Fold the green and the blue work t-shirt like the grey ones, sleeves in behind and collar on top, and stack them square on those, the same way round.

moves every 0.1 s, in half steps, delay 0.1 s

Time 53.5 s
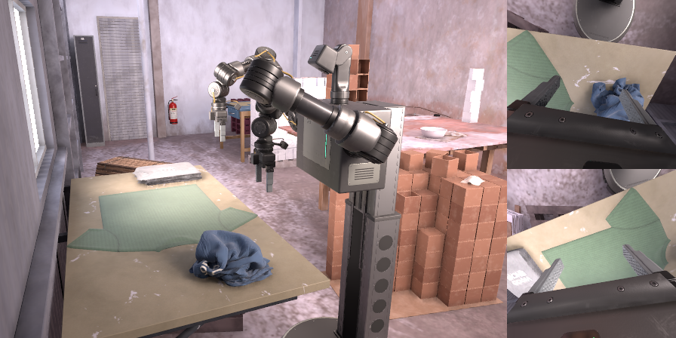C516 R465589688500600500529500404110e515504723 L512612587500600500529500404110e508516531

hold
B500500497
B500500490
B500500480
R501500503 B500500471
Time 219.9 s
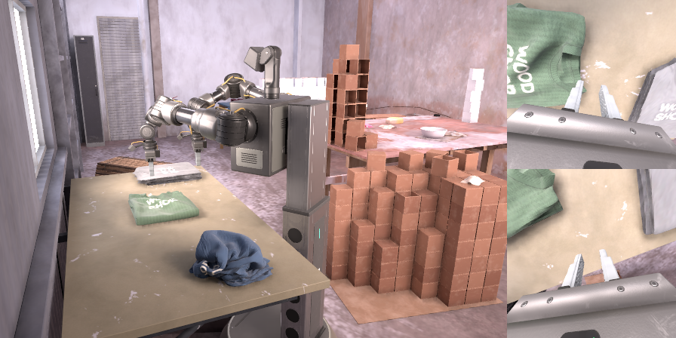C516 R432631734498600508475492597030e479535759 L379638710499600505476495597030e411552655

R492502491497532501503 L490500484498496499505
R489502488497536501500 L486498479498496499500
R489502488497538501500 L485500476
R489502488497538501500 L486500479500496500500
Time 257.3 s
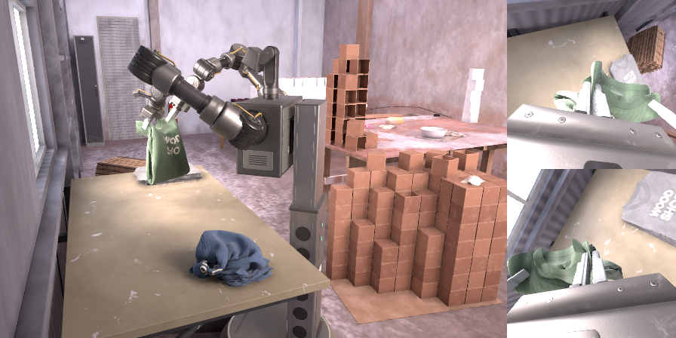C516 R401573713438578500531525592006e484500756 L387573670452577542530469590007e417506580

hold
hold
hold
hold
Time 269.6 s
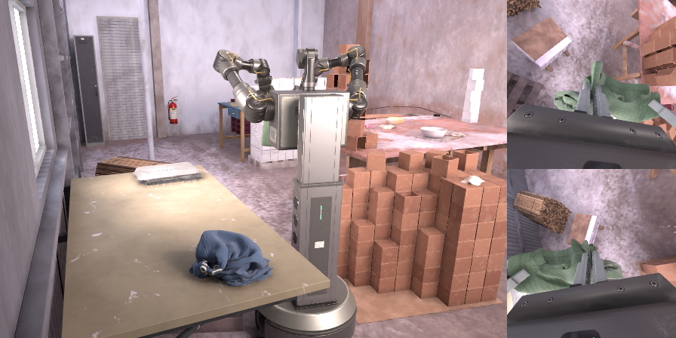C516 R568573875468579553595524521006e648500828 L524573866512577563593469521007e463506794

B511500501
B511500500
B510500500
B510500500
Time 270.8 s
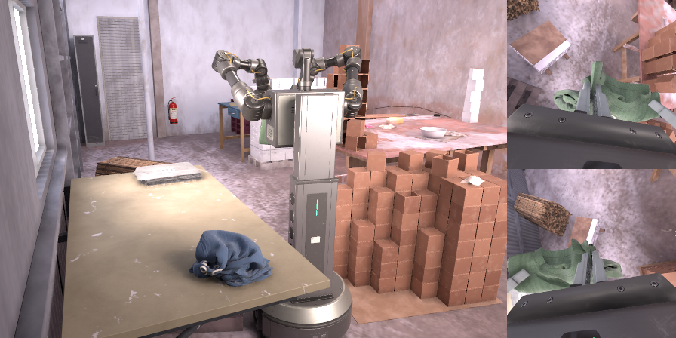C516 R565573888468579553595524521006e645500841 L521573878512577563593469521007e460506807

B506500500
B505500500
B505500500
B504500500
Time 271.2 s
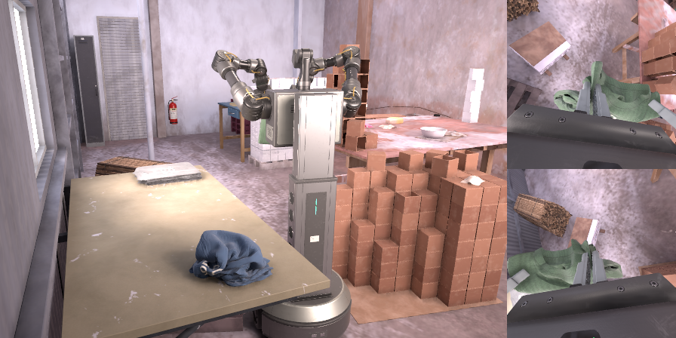C516 R565573891468579553595524521006e645500843 L520573881512577563593469521007e460506809

B503500500
hold
B501500500
hold
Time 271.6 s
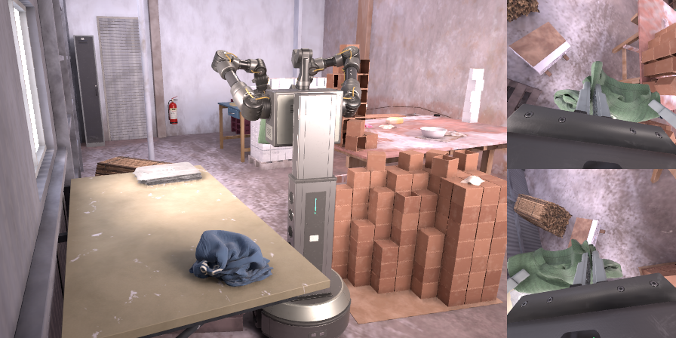C516 R564573892468579553595524521006e644500844 L520573882512577563593469521007e460506810

hold
hold
hold
hold
hold
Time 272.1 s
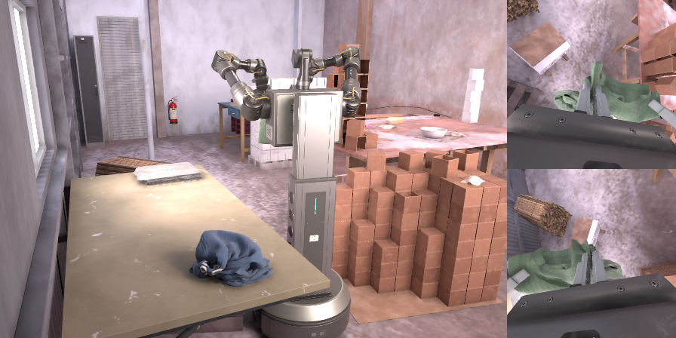C516 R564573892468579553595524521006e644500844 L520573882512577563593469521007e460506810

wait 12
B496500500
B486500500
B474500500
B470500500
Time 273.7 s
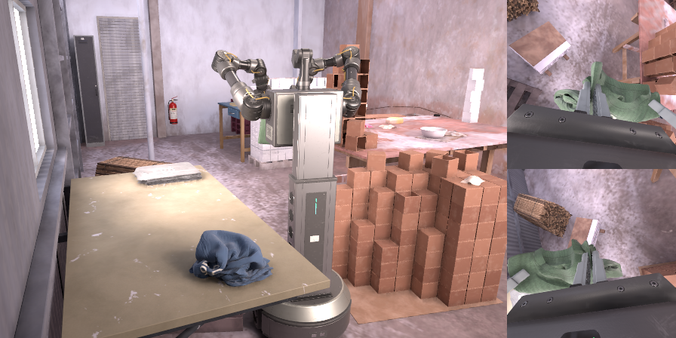C516 R565574890468579552595524521006e646500838 L520574880512577562593469521007e461506804

B478500500
B491500496
B500500483
B502500465
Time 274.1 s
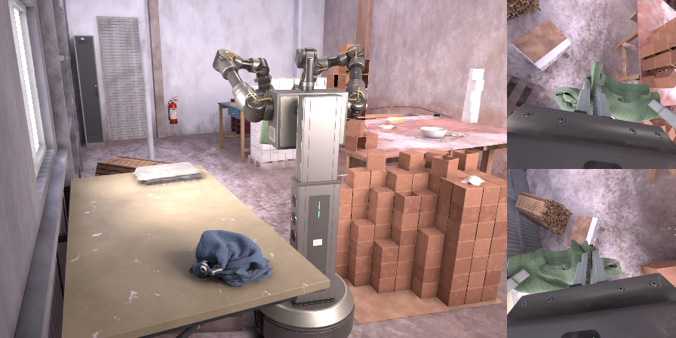C516 R568571878468578554595524521006e649500831 L524571869512576563593469520007e463506801

R505506510 L505506510 B501500451
B500500446
B500500452
B499500467
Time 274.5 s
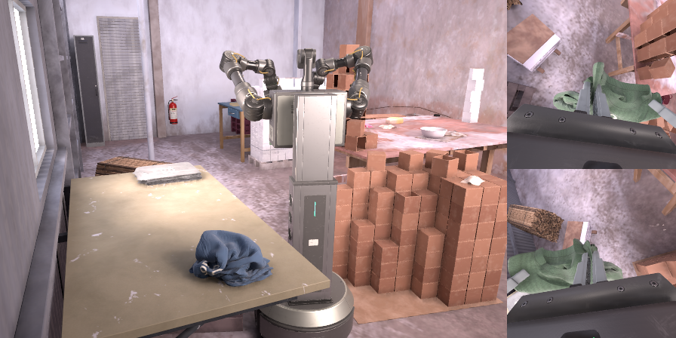C516 R591573880476579557597524506006e663500819 L545573877521577560595469506007e475506817

B500500486
R487502506 L487504506 B507500498
B519500502
B531500502
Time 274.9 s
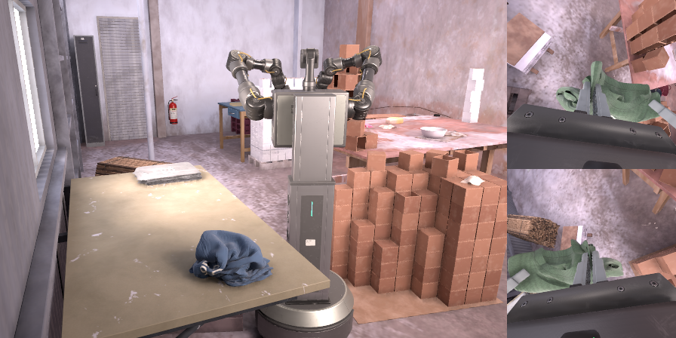C516 R596572880479578558597524503006e665500820 L550573879524577559595469502007e477506822

B543500501
B552500501
B558500501
B561500501
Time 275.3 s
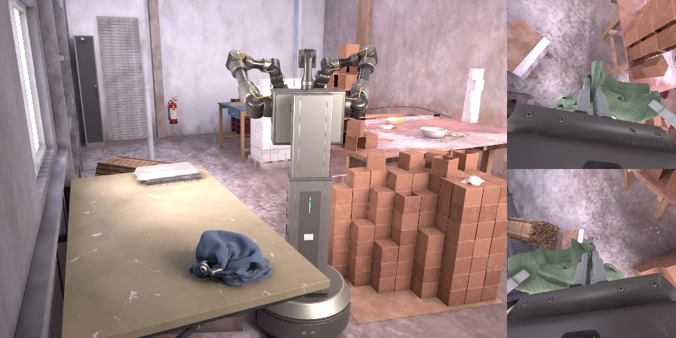C516 R596573901479578558597524503006e665500842 L550573899523577559595469503007e477506844

B562500501
B558500501
B553500500
B546500500
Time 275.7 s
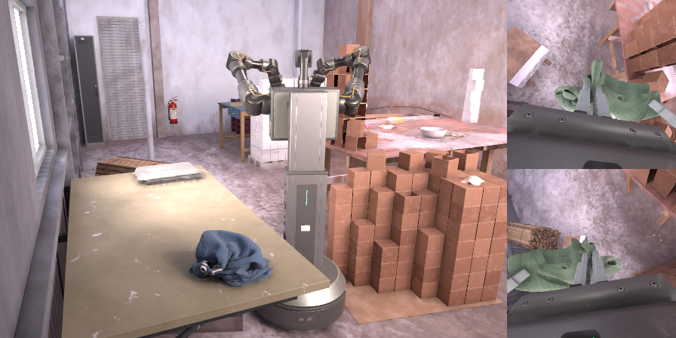C516 R594573927479579558597524503006e664500867 L549573926523577559595469503007e476506869

B535500500
L498496493 B523500500
B510500500
hold
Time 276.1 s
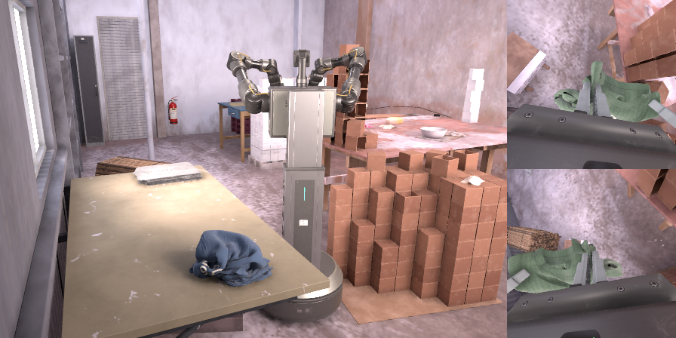C516 R594573942479579558597524503006e663500879 L548573940523577559595469503007e475506880

hold
hold
hold
hold
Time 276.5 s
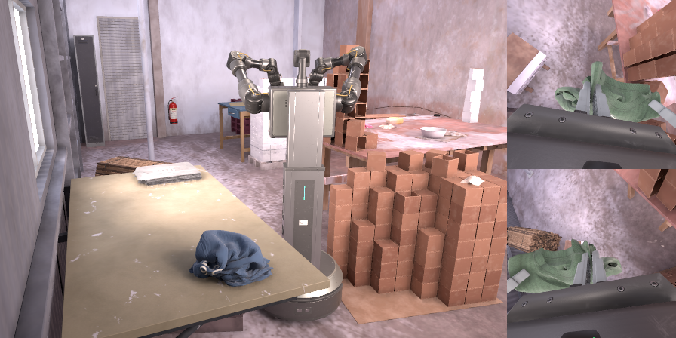C516 R594572940479578558597524503006e663500878 L548572939523577560595469503007e475506880

B500500501
B500500505
B500500512
B500500520
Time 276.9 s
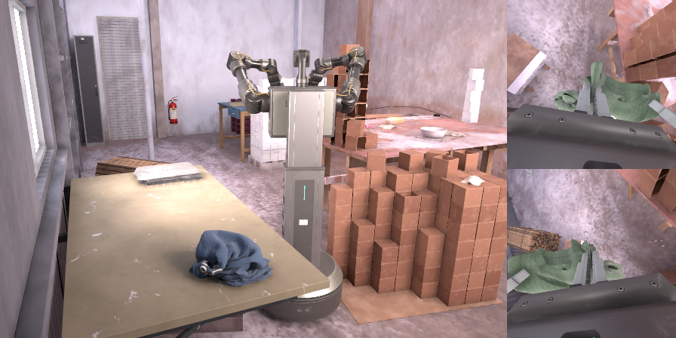C516 R593573941478579558597524504006e662500880 L547573939523577560595469504007e474506878

B500500526
R496500501 L496500501 B500500532
B500500538
R499498497 B500500545
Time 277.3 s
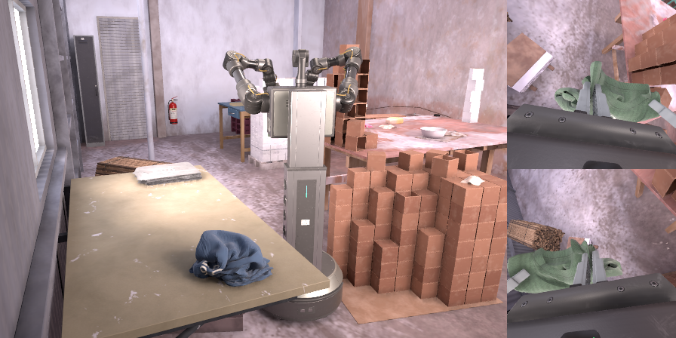C516 R580573942473579556596524512006e653500888 L535573937518577561594469512007e466506869

L499498497 B500500550
B501500555
B501500560
R497500501 L498500499 B500500565
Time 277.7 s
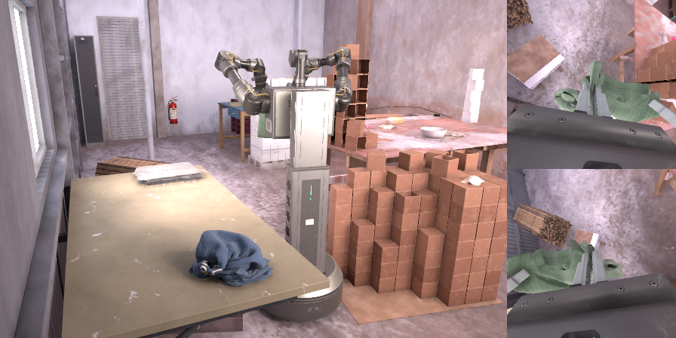C516 R556573942465579551593524527006e636500901 L512573929508577563592469526007e455506851

B500500568
B500500571
R499498496500498500500 L501498498500498500500 B500500575
B499500577
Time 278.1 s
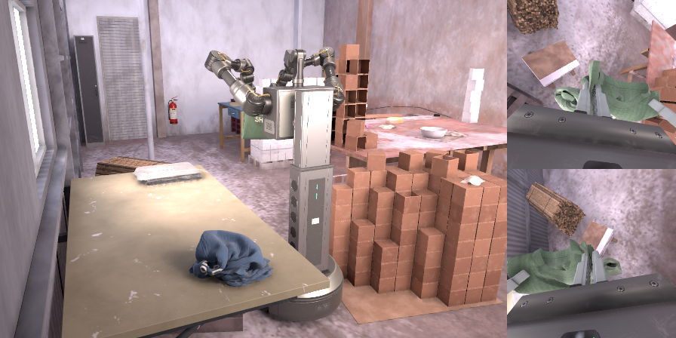C516 R524573936455579542586524546006e611500913 L484573914494577564584469545007e445506825

L501498498 B499500580
B500500581
B500500583
L499500497 B500500582
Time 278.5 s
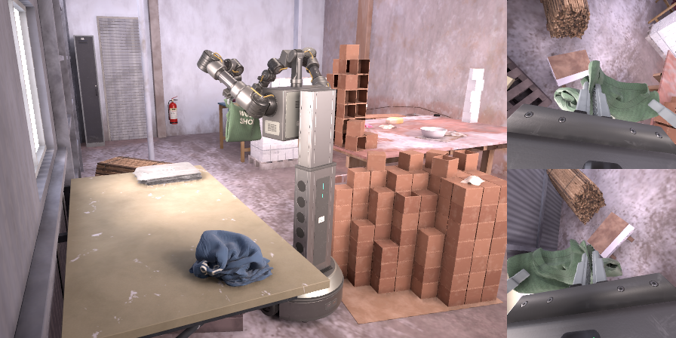C516 R490573920446579529571524566006e580500919 L457573889478577560570469564007e441506793

B500500583
B500500583
B500500583
B500500581
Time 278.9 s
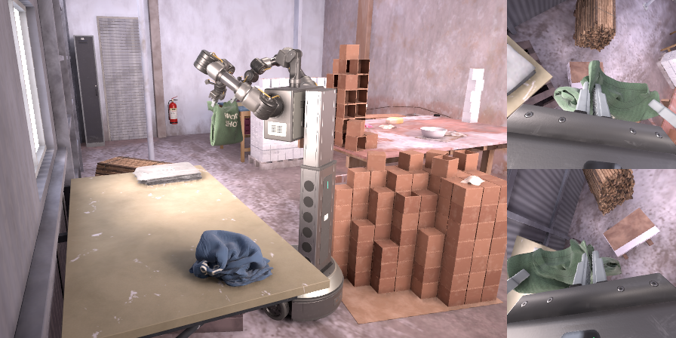C516 R460573896440579515552524582006e547500918 L436573858464577553551469580007e445506760

B500500579
B500500577
B500500573
R502498501 B500500570
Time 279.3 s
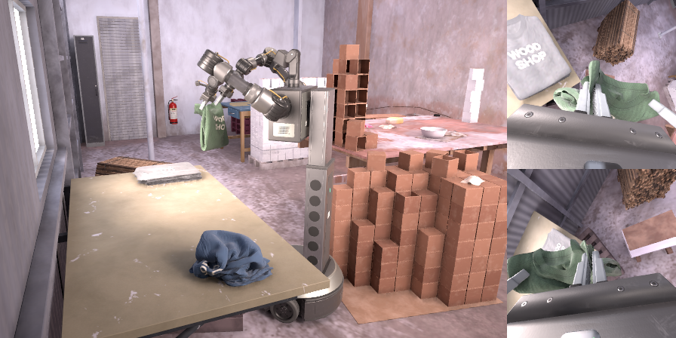C516 R439573867438579500531524592006e518500909 L424573824452577543531469590007e456506731

B500500565
B500500562
B500500557
L501500503 B500500553
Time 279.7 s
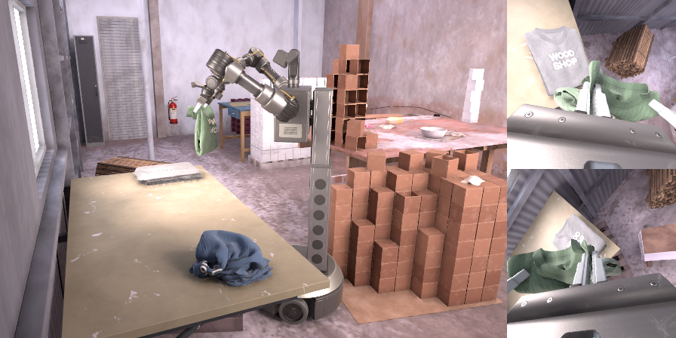C516 R427573840440579488513524596006e497500897 L421573794445577532512469594007e470506711

B500500546
R501498503 B500500541
B500500535
R501500503 B500500529
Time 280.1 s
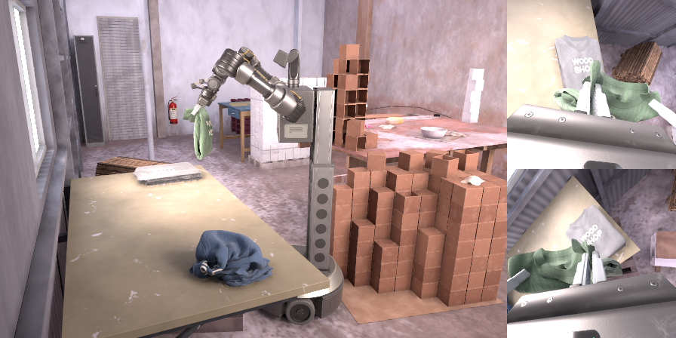C516 R422573820442579480499524597006e484500887 L422573774441577525499469595007e481506699

R501500503 B500500522
L499498502 B500500515
L501498504 B500500509
hold
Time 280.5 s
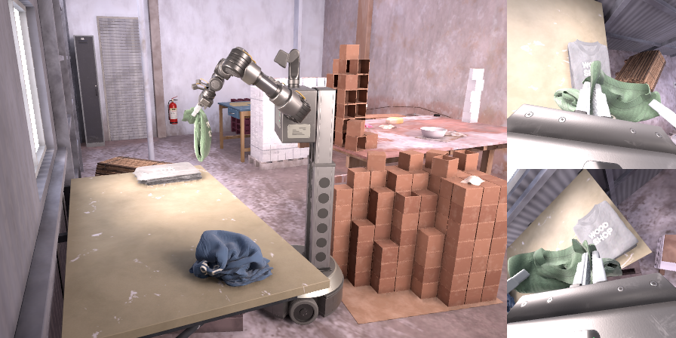C516 R420573811443579476493524597006e480501883 L423573765440577521493469595007e486506695

R501500503
hold
hold
hold
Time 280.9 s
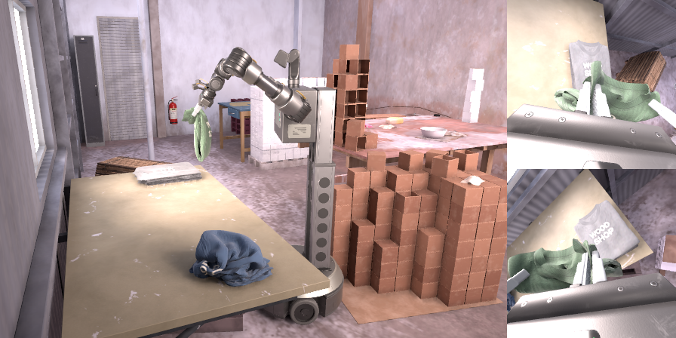C516 R420573810443579476493524597006e480501883 L424573765440577521493469595007e486506695

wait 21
R500498500e504502501 L500498500e502502501
Re506508500 Le506506500
Re510512501 Le510510501
Re513514500 Le512512502
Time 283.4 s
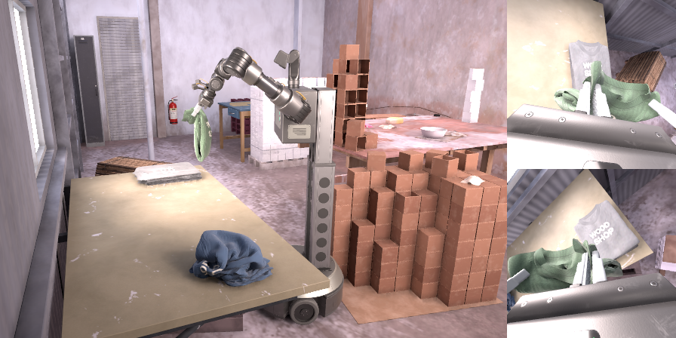C516 R420573811443579476493524597006e481502883 L424573765440577521493469595007e487507695

R502496501e513516500 L502496501e512516502
Re515520501 Le514518502
Re515524499 Le516520503
Re516524497 Le516522503
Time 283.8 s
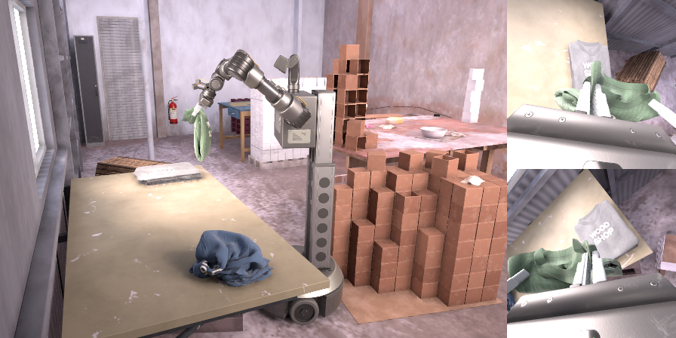C516 R420573811443579476493524597006e484506883 L424572765440577521493469595007e490511695

Re516524497 Le516522503
Re516526497 Le515522505
Re516526497 Le515524505
Re514524496 Le515522505
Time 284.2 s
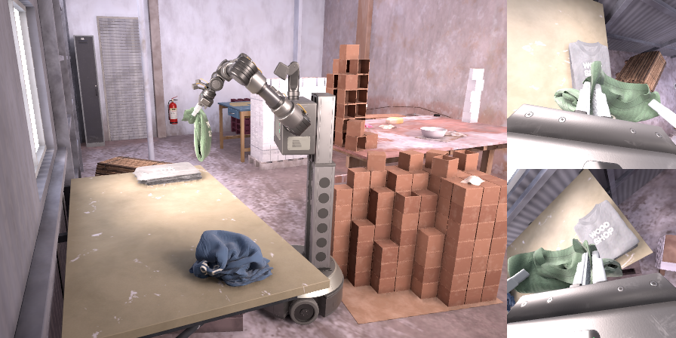C516 R420572811443579476493524597006e487512882 L424573765440577521493469595007e493517696

R500500500e512522496 L500500500e513520506
Re510518495 Le511518506
Re509516497 L500500500e509514505
Le508510503
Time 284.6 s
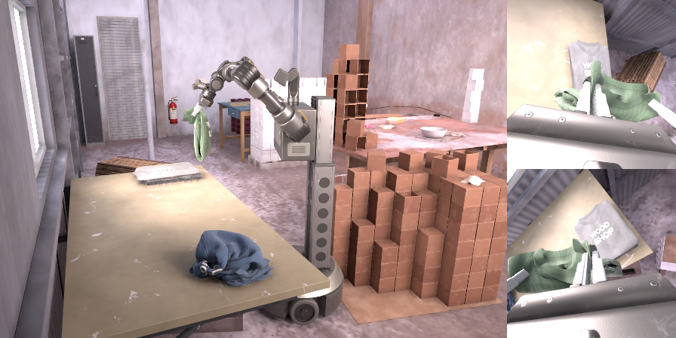C516 R420573811443579476493524597006e490516881 L424572765440577521493469595007e495521697

hold
hold
hold
hold
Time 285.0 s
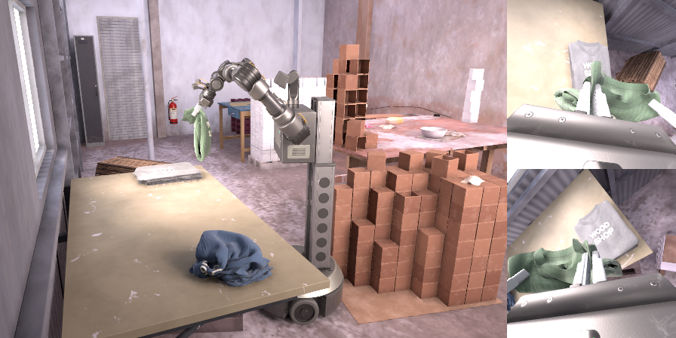C516 R420572811443579476493524597006e490517881 L424572765440577521493469595007e495521697

hold
hold
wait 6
R489506509502494501500 L496506511502494501500
R475510519504490501500 L491510522502490501500
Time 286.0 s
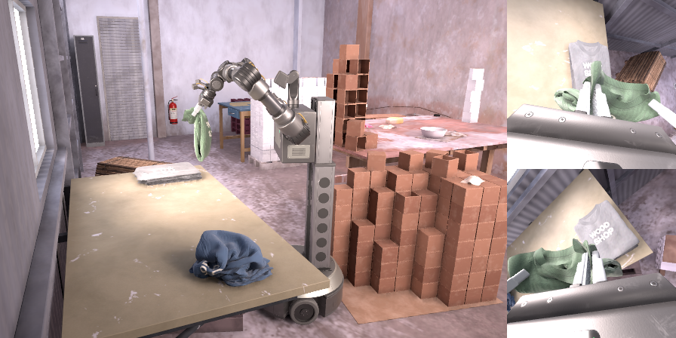C516 R419573811443579476491524597006e490518882 L423573766439577520492468595007e495521698

R468512525504488501500 L484512529502488501500
R468512525502488501500 L484514529503488499500
R470510522502488501500 L487512525504488501500
R470510520503488503500 L488510523504488501500
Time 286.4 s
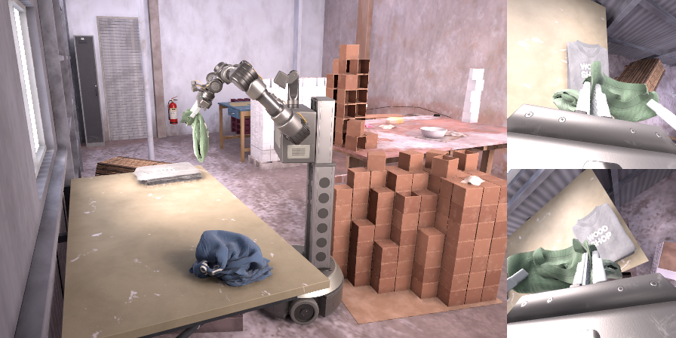C516 R412576816446579472483522596006e487521886 L420576772437576517484466593007e491522706

R472510520503488503500 L489510526504488501500
R471512524504490501500 L487510527504488501500
R468510525504490501500 L487512527504488501500
R470510522504488501500 L487512527504488501500
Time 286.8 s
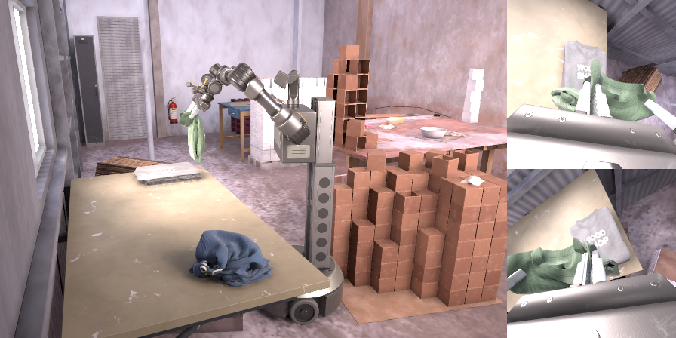C516 R405578821447579470475519595006e485525888 L417578778435575513476464590007e488523714

R472510520504488501500 L487510525504488501500
R472510522504488501500 L489510526504488501500
R472510522503488503500 L489512526503488499500
R469512524503488503500 L487512525503488499500
